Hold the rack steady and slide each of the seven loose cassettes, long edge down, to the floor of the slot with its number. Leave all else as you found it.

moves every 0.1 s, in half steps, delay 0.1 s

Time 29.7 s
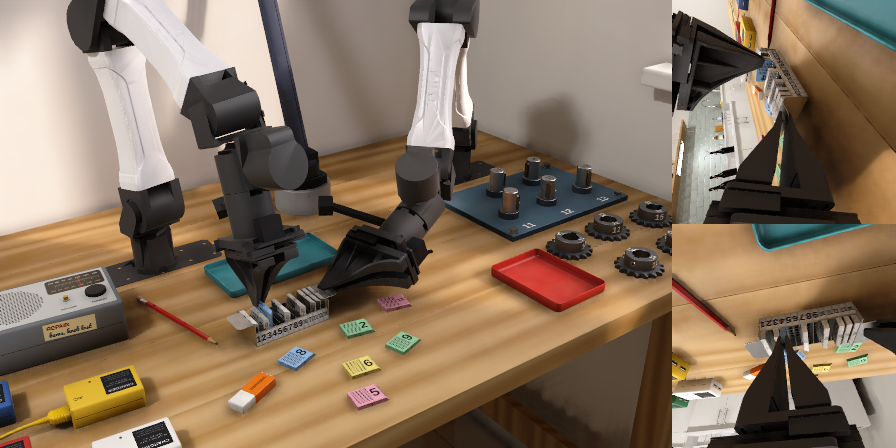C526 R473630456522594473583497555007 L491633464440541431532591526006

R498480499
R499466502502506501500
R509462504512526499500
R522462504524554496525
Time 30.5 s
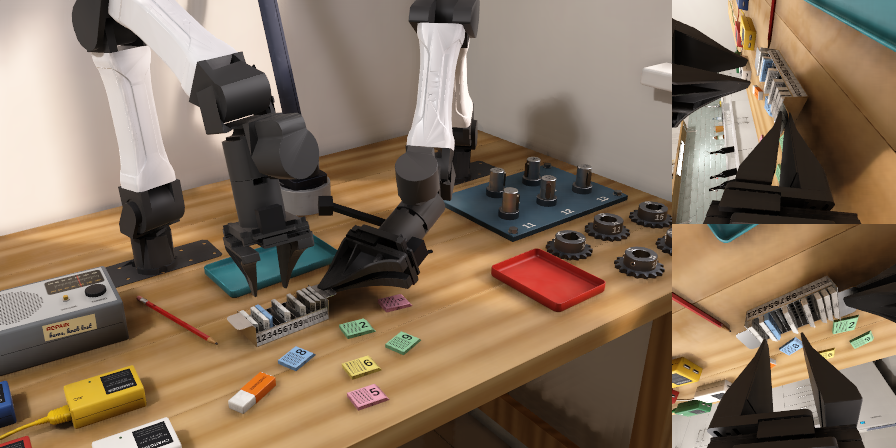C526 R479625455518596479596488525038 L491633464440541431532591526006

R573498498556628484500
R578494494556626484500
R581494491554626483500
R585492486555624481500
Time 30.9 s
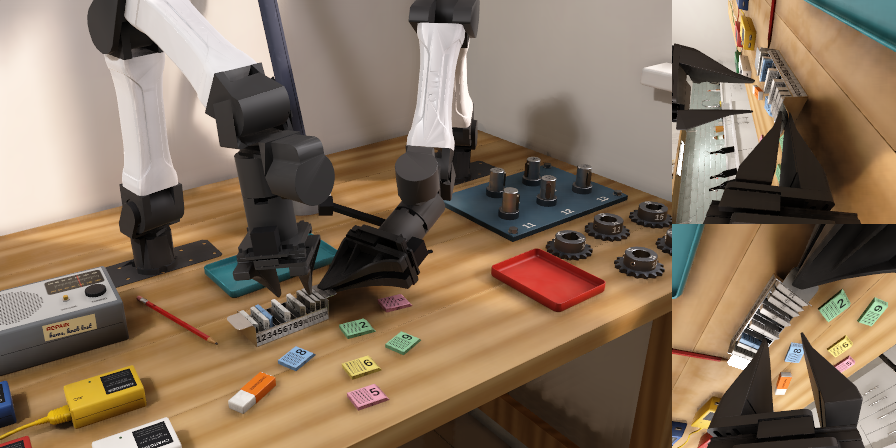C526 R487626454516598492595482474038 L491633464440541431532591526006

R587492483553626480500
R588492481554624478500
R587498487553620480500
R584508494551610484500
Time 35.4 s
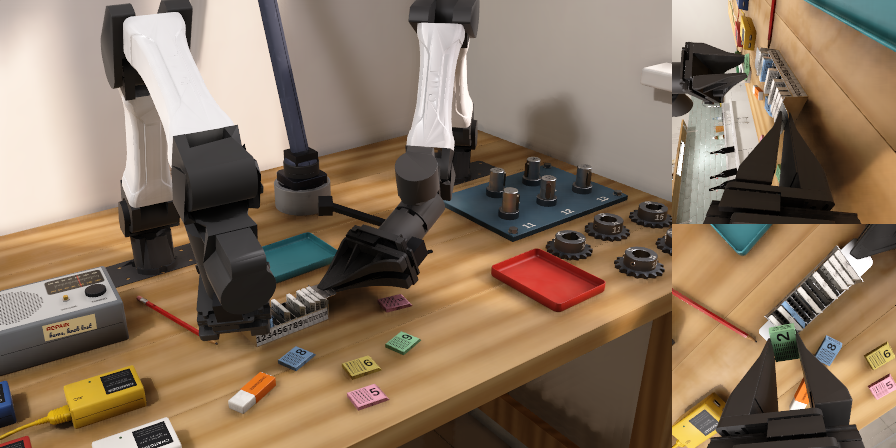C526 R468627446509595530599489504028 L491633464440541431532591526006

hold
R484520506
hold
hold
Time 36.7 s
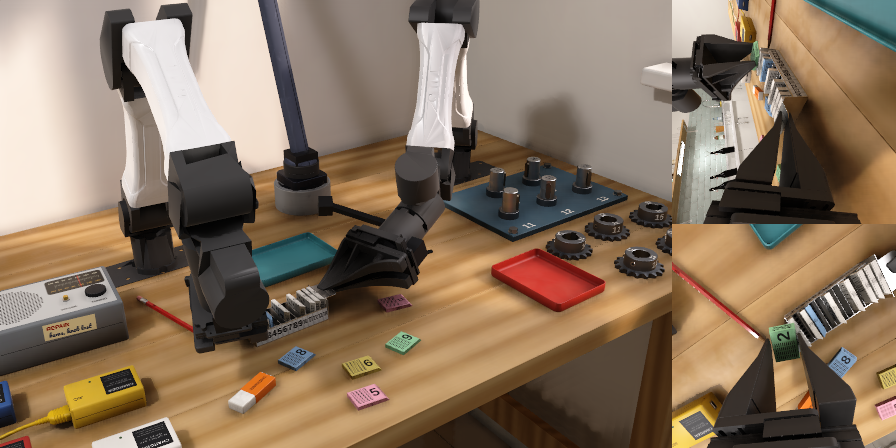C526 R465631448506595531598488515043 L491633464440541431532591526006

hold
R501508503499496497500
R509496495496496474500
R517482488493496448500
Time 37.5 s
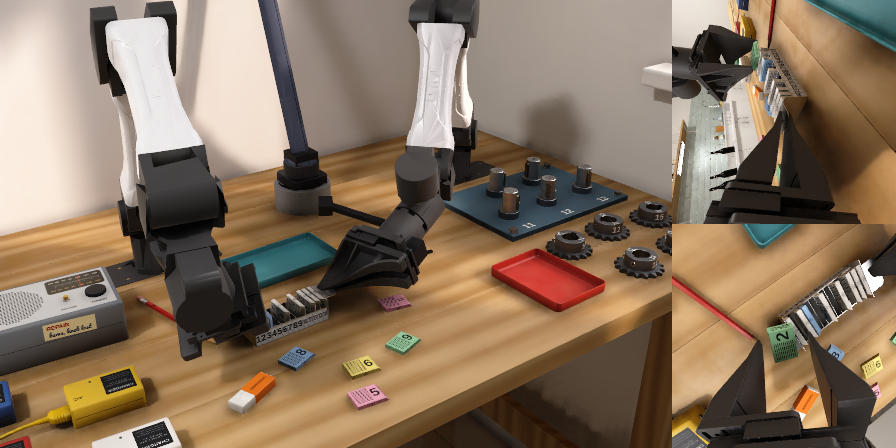C526 R464629446536588530590459513053 L491633464440541431532591526006

R513472486488506372500
R511472490490508377500
R510480493495510392500
R507490499502512413500
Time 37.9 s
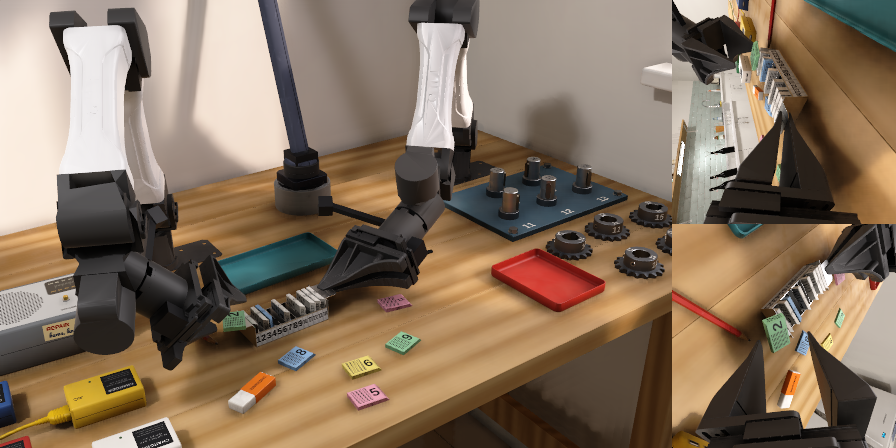C526 R463627444570566526566426511053 L491633464440541431532591526006

R506496507508510440500
R507498510509506462500
R511498509506502478500
R514502508501498487500
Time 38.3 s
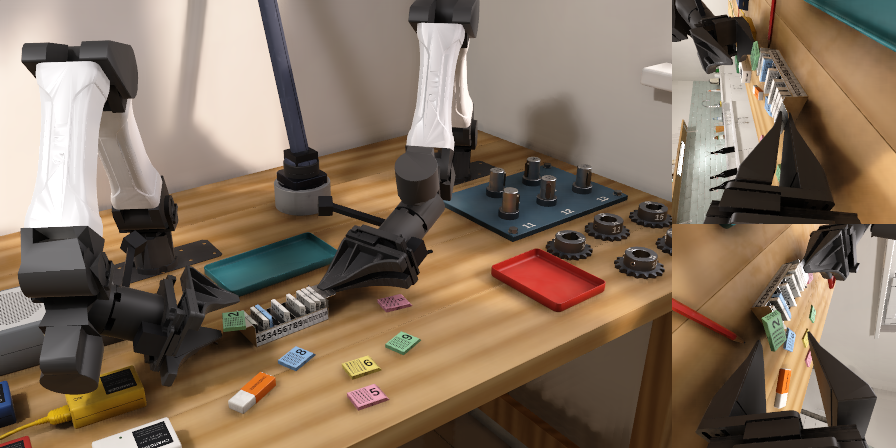C526 R463628444586545524545411508053 L491633464440541431532591526006

hold
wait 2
R509504504502502495500
R511504501502506492500
R513506501
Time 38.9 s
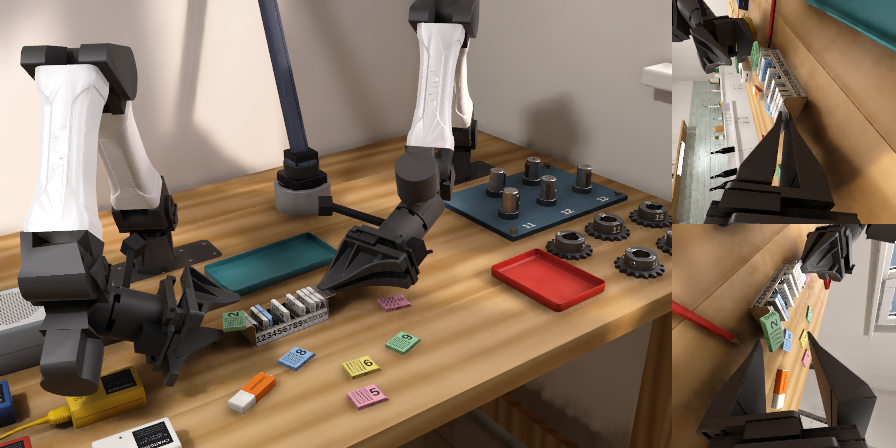C526 R463627444587544524543410509053 L491633464440541431532591526006

R511508501502506495460
R509506500502506495460
R509504500502504496460
R507502499502504496471
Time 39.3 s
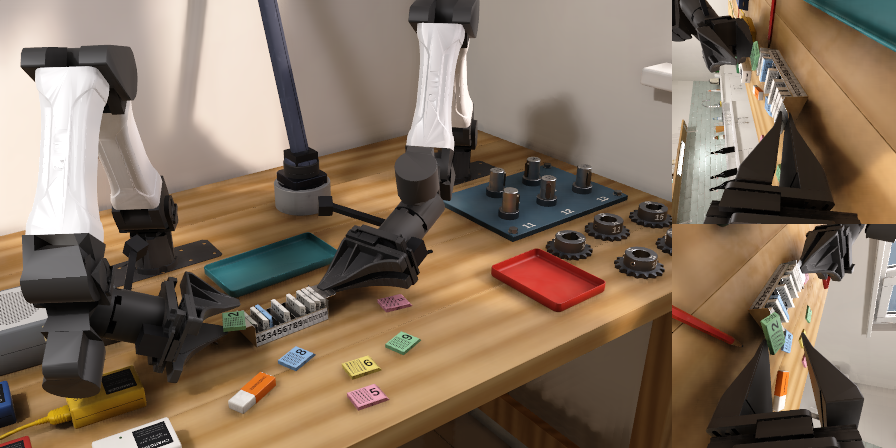C526 R464628444588542523542409508018 L491633464440541431532591526006

hold
hold
R507498499
R507488494499502497500
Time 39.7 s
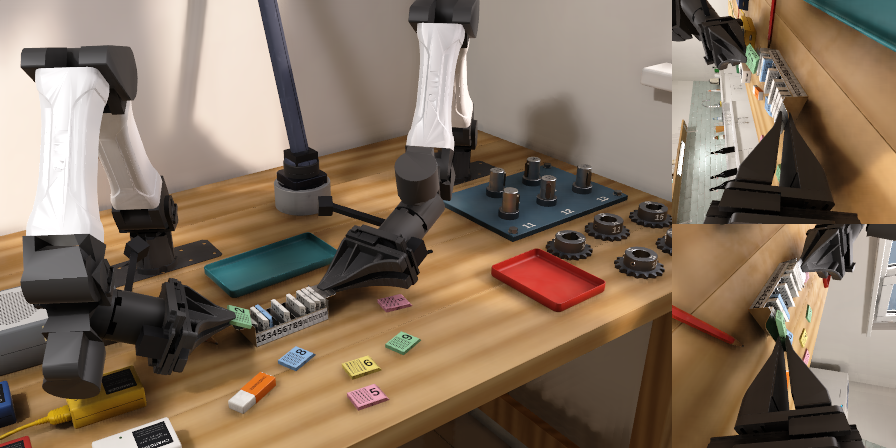C526 R464628444588542523542409508005 L491633464440541431532591526006

R506476487494502499500
R504472486490500508500
R500468485485498524500
R497458483475496541500
R495454482466494559500
R495464487458494573500
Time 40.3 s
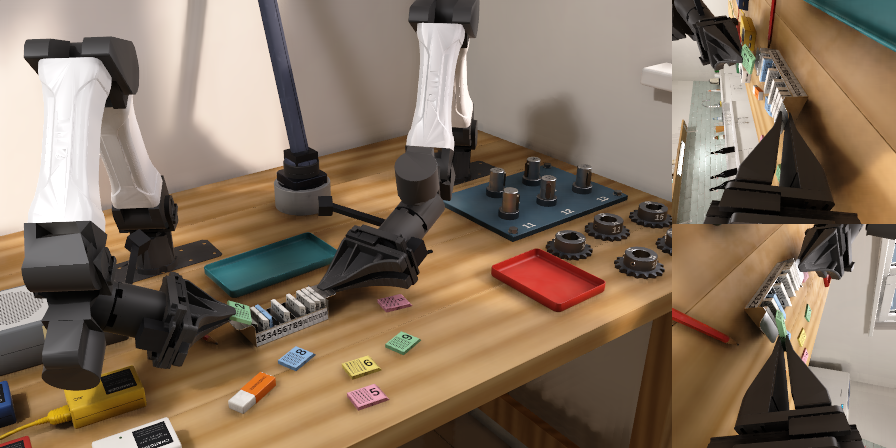C526 R464625444586546522545411510005 L491633464440541431532591526006

R497478492453496584500
R498490495450498589500
R500498496446500594500
R500496496444502593500
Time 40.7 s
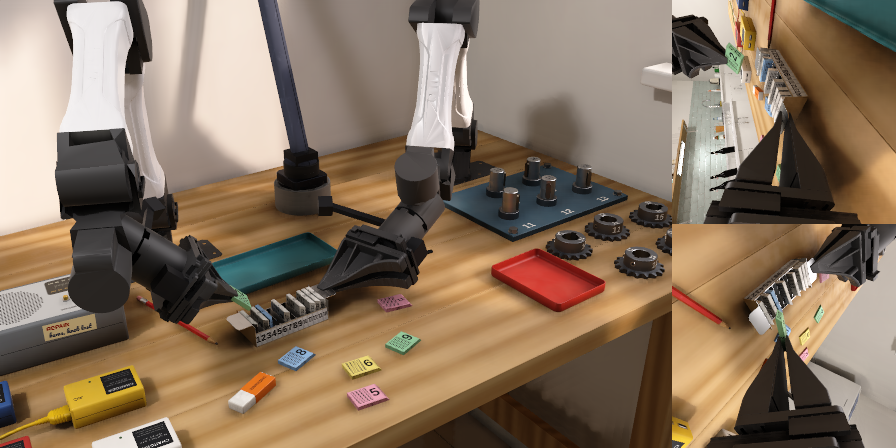C526 R466619444569571515565430530005 L491633464440541431532591526006

R501492494442504592500
R503490493441502585500
R507490494443500577500
R511498501456496561500
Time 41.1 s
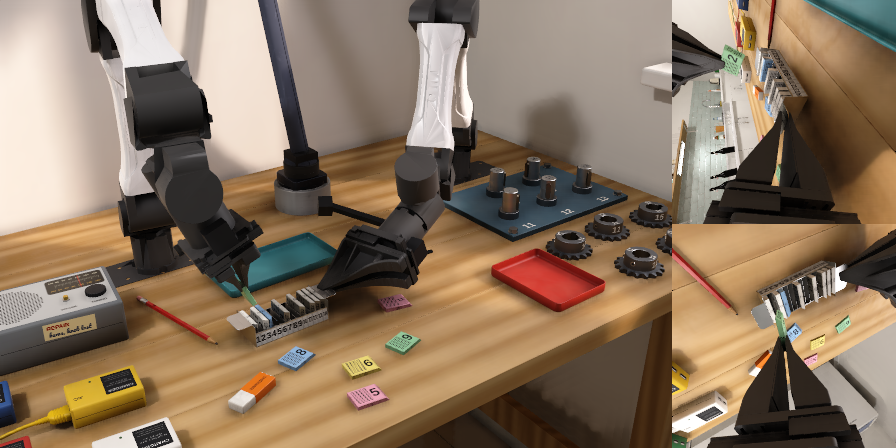C526 R470618446539592500581465547005 L491633464440541431532591526006

R514506504473494545500
R510514502482496529500
R505520498
R499522497497502512500
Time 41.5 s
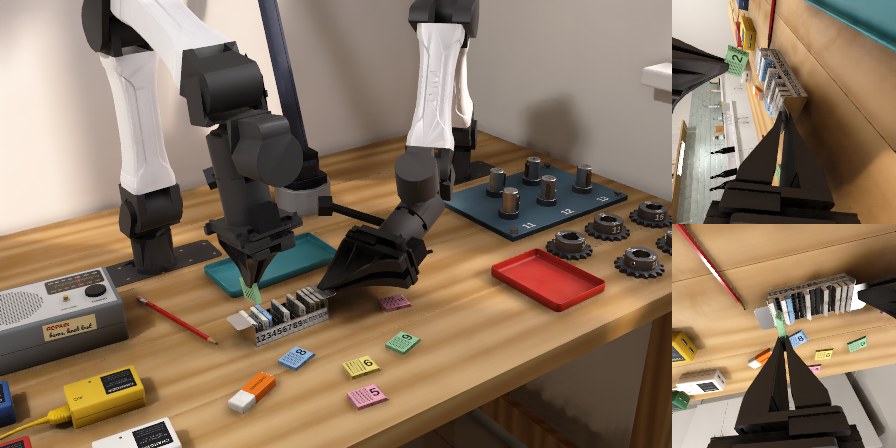C526 R472619449517598487583493555005 L491633464440541431532591526006

R495522496
hold
hold
hold
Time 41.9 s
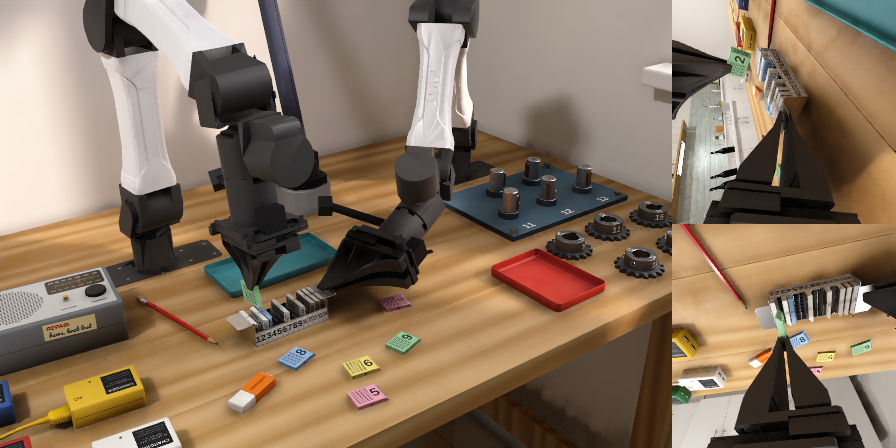C526 R472620449514598485583496555005 L491633464440541431532591526006

hold
R502510495494504499500
R509508491486504498500
R510514492484504497500
R510520493484504497500
R509528495487502499500
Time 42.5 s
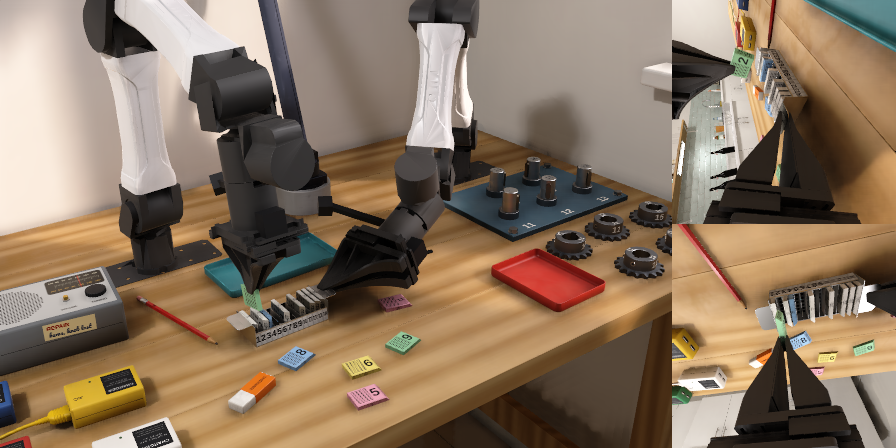C526 R472622449514598484584497555005 L491633464440541431532591526006

R503538497493502501500
R503538499497502503500
R502536501
R501530503501502503500
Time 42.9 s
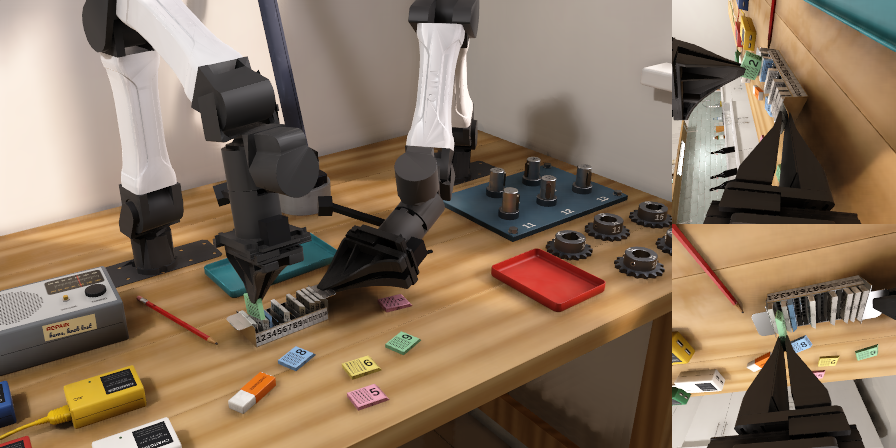C526 R473625449514597481584499555005 L491633464440541431532591526006

R500526504
R498522504503502503500
hold
hold
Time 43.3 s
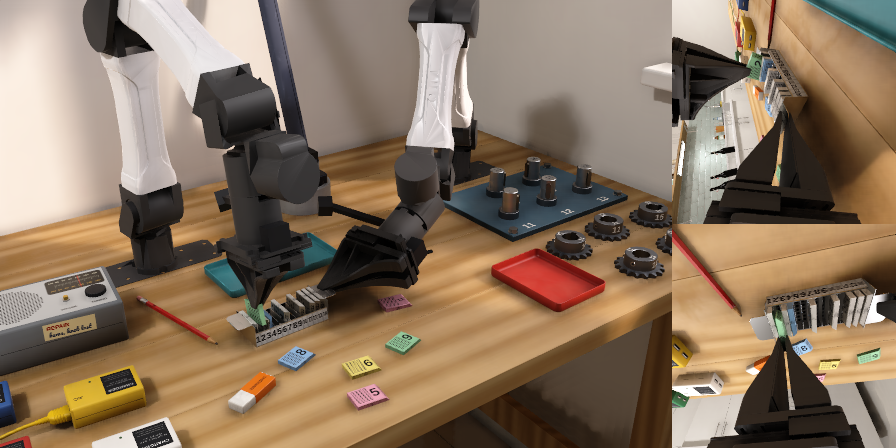C526 R473627449514597481584499555005 L491633464440541431532591526006

R490510498499502502500
R481504493499500502500
R470506497507500508500
R465512504518500517500
R468516512531500523500
R476518520540498527500
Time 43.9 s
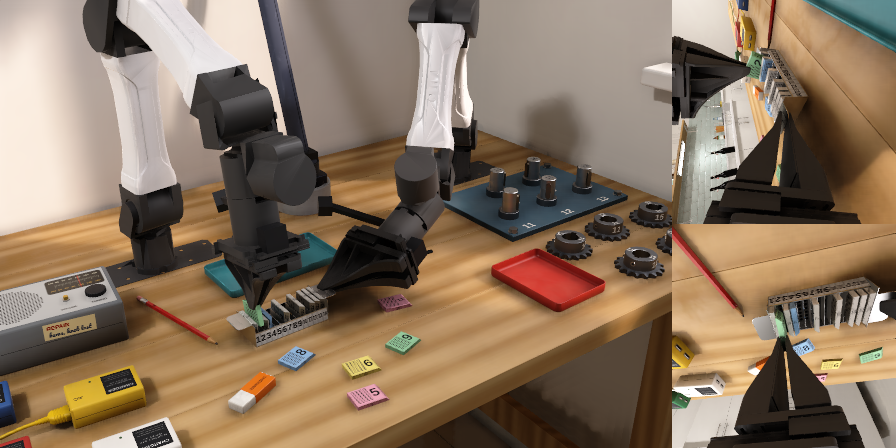C526 R472627448514597482584498554005 L491633464440541431532591526006

R484516515542496528500
R490514508539496525500
R497514503531498519500
R503514497521500512500
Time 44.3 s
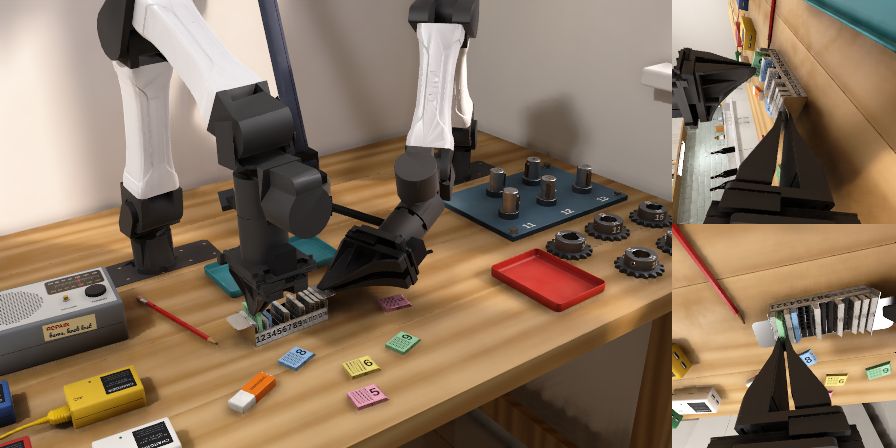C526 R472630449504600497584498554005 L491633464440541431532591526006

R504512495
hold
hold
R502500496503500499510
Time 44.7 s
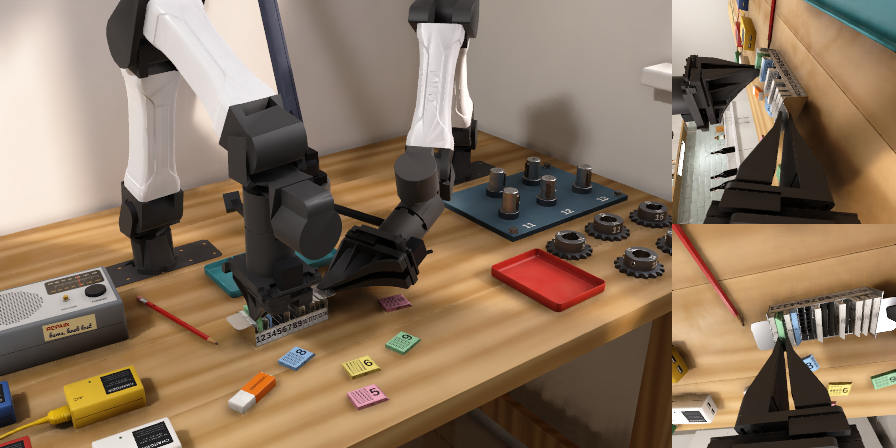C526 R472631448500600503584499554005 L491633464440541431532591526006

R501494498501500498508
R502478501
R504462500500494496500
R515456491501472498500
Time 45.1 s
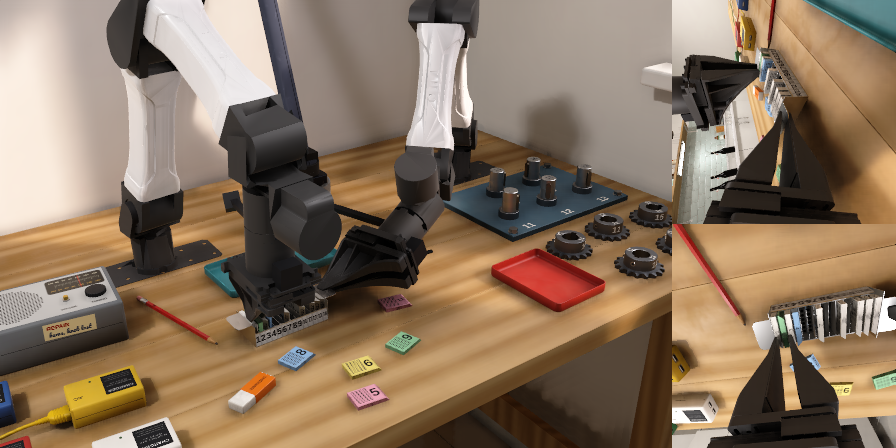C526 R471631449499600503584499554013 L491633464440541431532591526006

R532456477503442499531
R556464451501408498500
R575484429500380500500
R587504417503364503500
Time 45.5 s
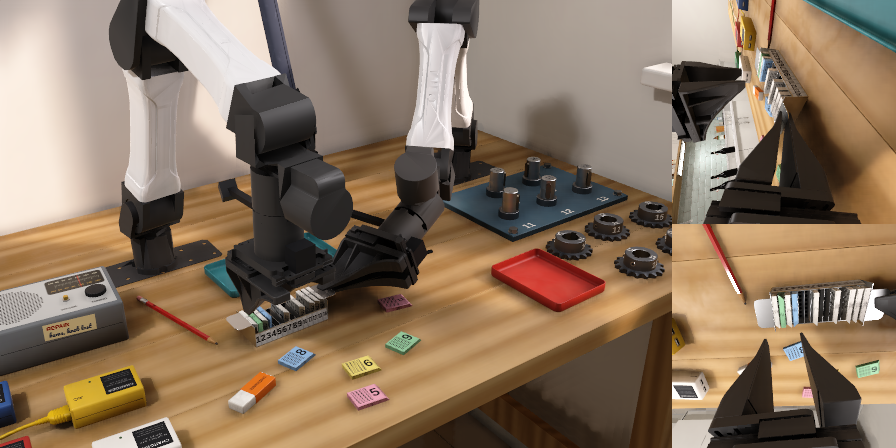C526 R476625445501600500574499568044 L491633464440541431532591526006

R592514410502356505500
R596512405501354503500
R599508404502354501500
R600508412503356499500
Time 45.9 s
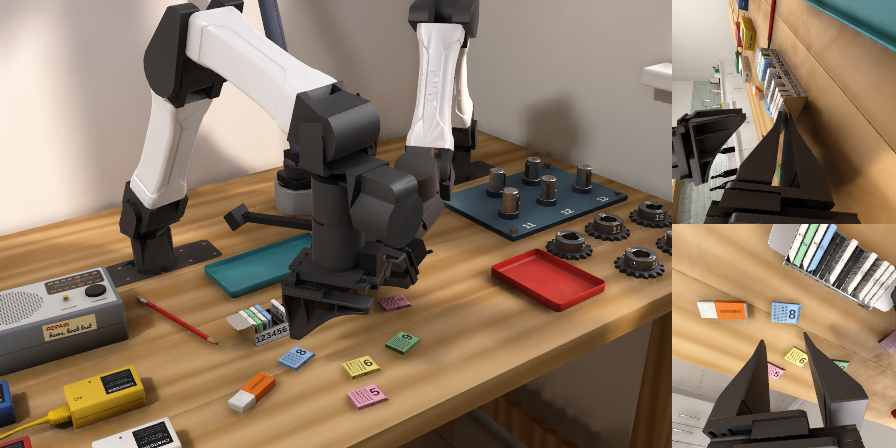C526 R490626433502600500527500596044 L491633464440541431532591526006

R595512422503364499500
R581524438504384500500
R565536455504408500500
R544550472
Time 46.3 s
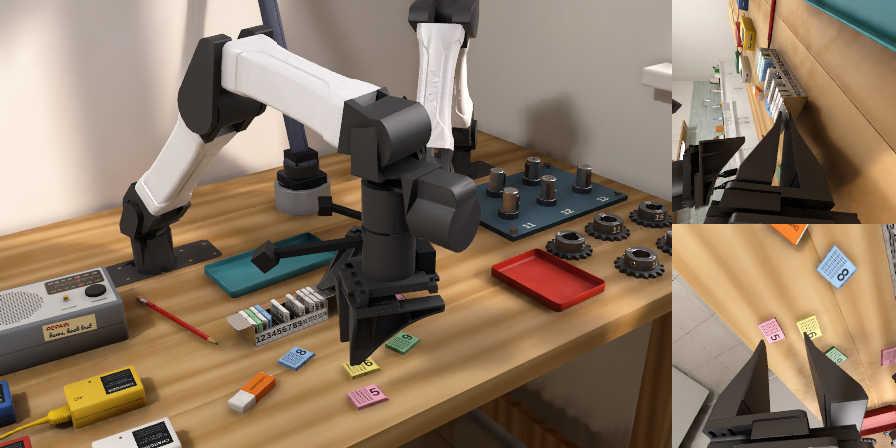C526 R504627420505600498471503596044 L491633464440541431532591526006

R527558484504462500500
R515554496
R511544501504488500500
hold
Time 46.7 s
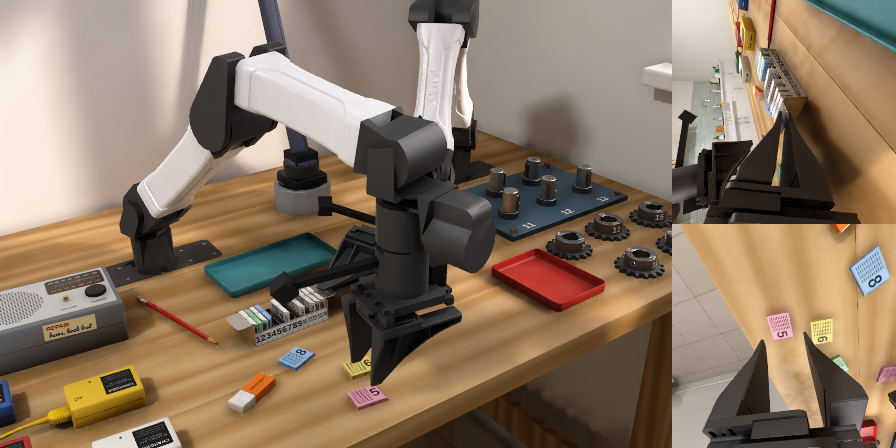C526 R506631418504600500458502591044 L491633464440541431532591526006

hold
hold
R504526506504496502500
hold
hold
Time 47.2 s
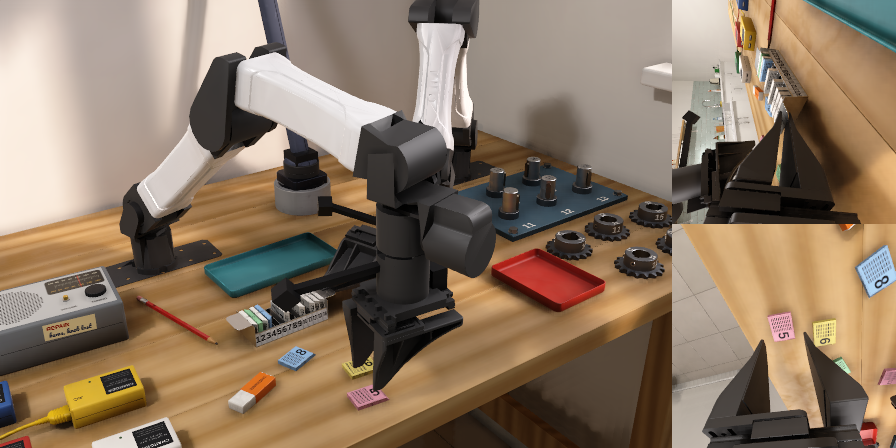C526 R507632418505600499457503590044 L491633464440541431532591526006

R496526494499500502500
R491528481496502500500
R488542479495506502500
R486556483497508503500
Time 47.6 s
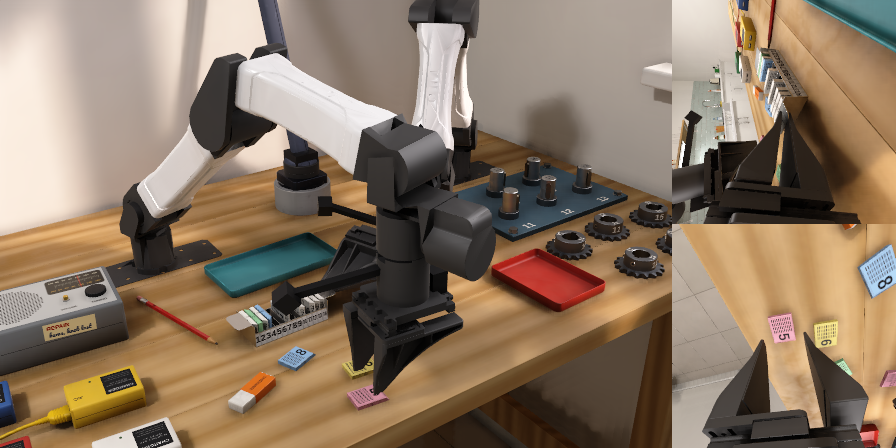C526 R506633417505600499457503590044 L491633464440541431532591526006

R488558488
R487556490498506504500
R487548494500506504500
R488540497500506504481
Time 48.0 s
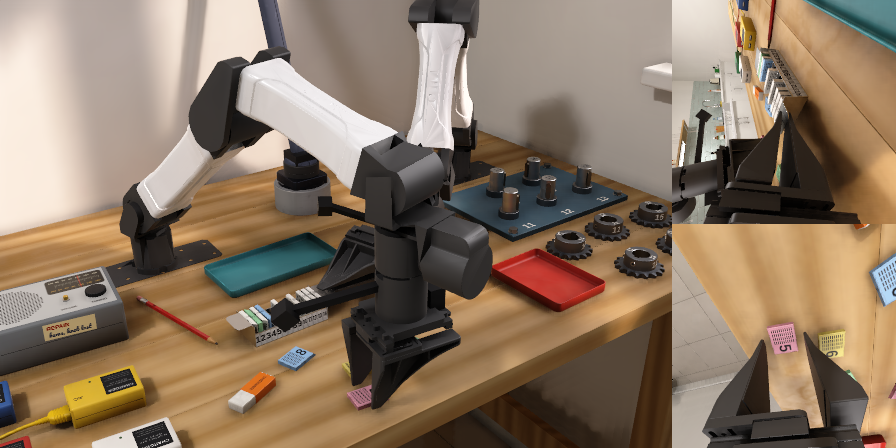C526 R505639417505600499458503591044 L491633464440541431532591526006

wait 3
R490528498
R490502493499502502496
R491472491497502501500
R489456495
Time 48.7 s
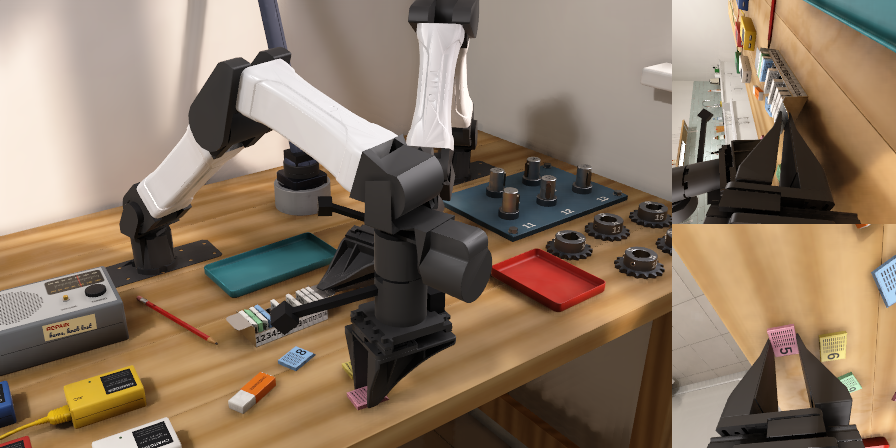C526 R505639417505600498459504591028 L491633464440541431532591526006

R486442496499504502500
R490422493496508498500
R490410493494518493500
R471420515498546490500
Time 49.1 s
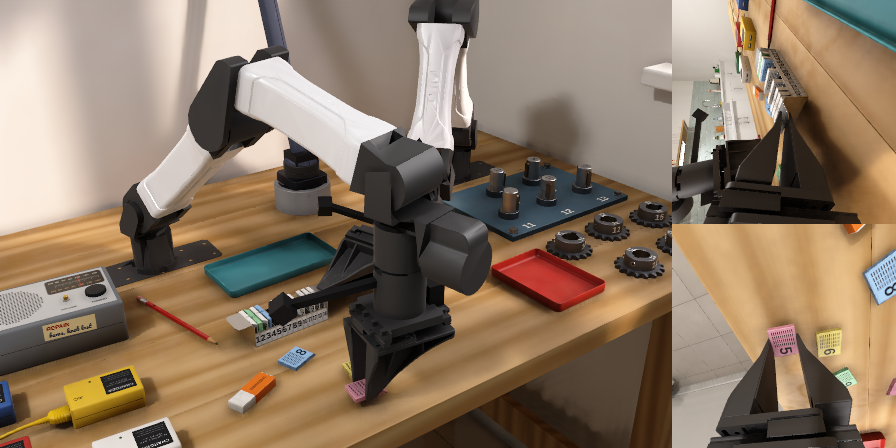C526 R505634416504600498460503592028 L491633464440541431532591526006

R445438543504576486500
R416454574509600484500
R390472597514616484500
R381488606516624485500
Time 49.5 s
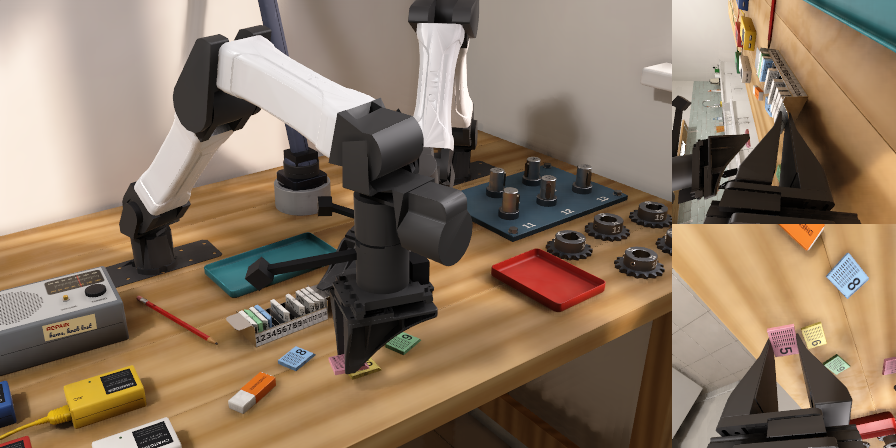C526 R498628421506600499482502598028 L491633464440541431532591526006

R383498602514624484500
R390500597511620485500
R397500589509616484500
R407500578508602486500
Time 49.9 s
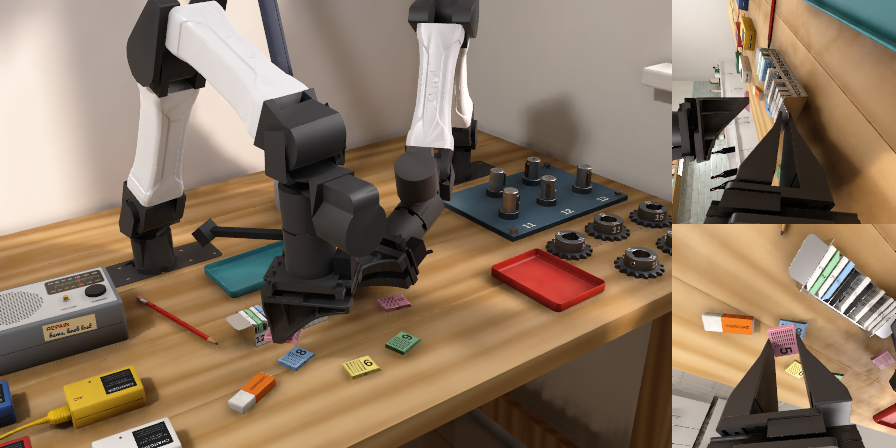C526 R479628436508600503530495595028 L491633464440541431532591526006

R418500568506588487500
R441502548
R464504530502540492500
R483510518502524495500
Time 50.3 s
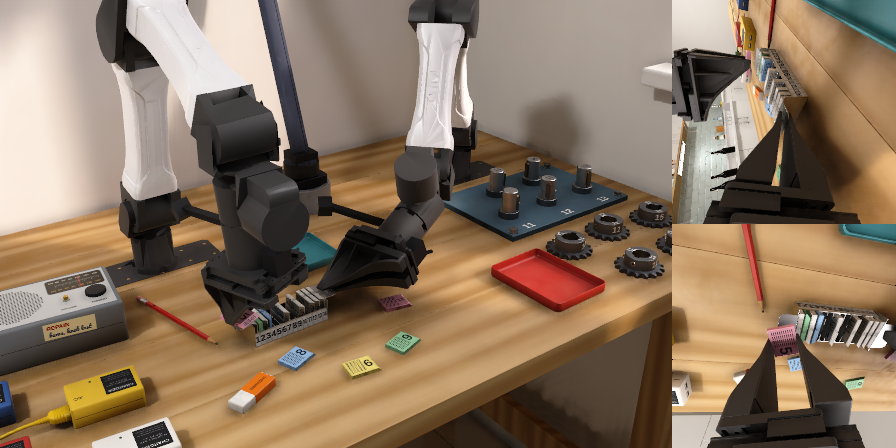C526 R466628445511599503562490578028 L491633464440541431532591526006

R493516510505512498500
R498516508
hold
hold
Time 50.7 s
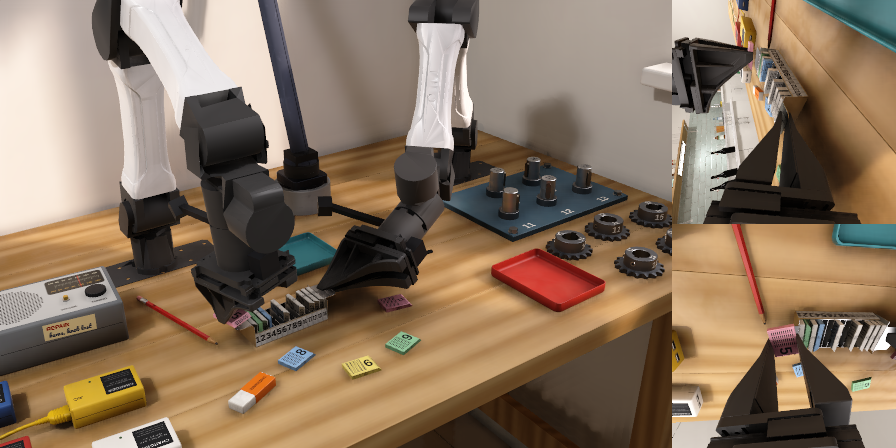C526 R464629447511599504567489574028 L491633464440541431532591526006

R505512494503500499500
R511514485501498498500
R507520490503498499500
R503524499506498501525
R502520501
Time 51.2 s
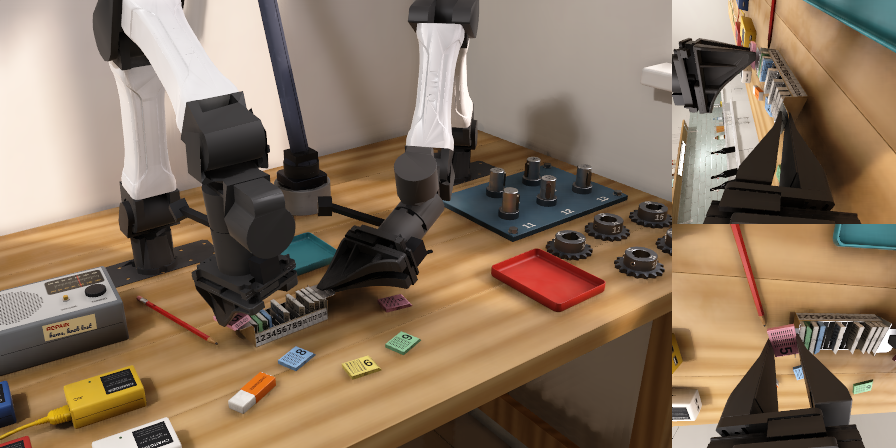C526 R464631447510599505567489574028 L491633464440541431532591526006

hold
hold
R503508503504498495500
R511488505511496476500
R519468507519494454500
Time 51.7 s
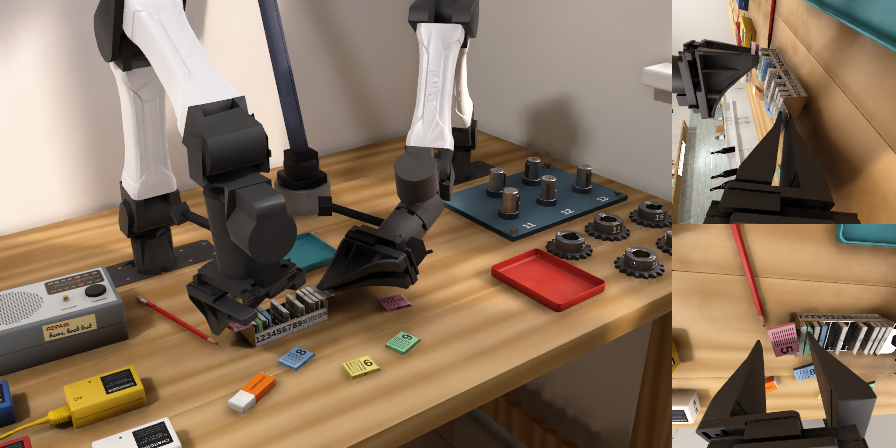C526 R464631447511599505566489574053 L491633464440541431532591526006

R517464510536498431500
R511462514550502411500
R508460512556508396500
R504462511559510391500
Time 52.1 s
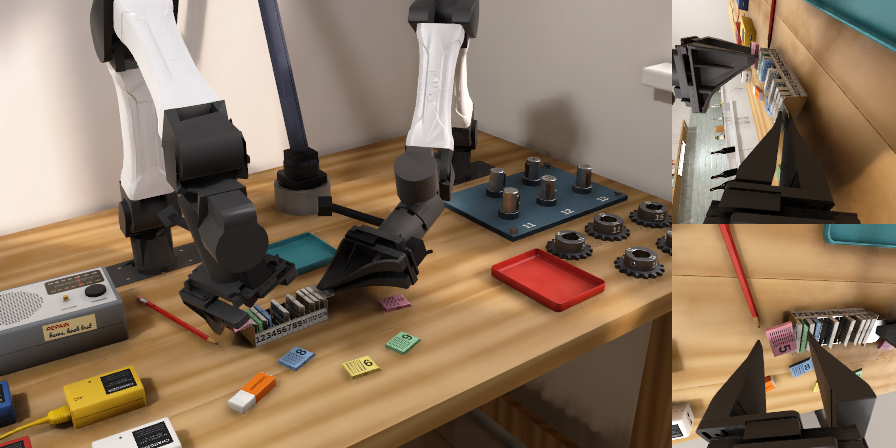C526 R464630447527595515564471571053 L491633464440541431532591526006

R503470512557514390500
R502472510555516393500
R503476508548518405500
R501482503540516422500
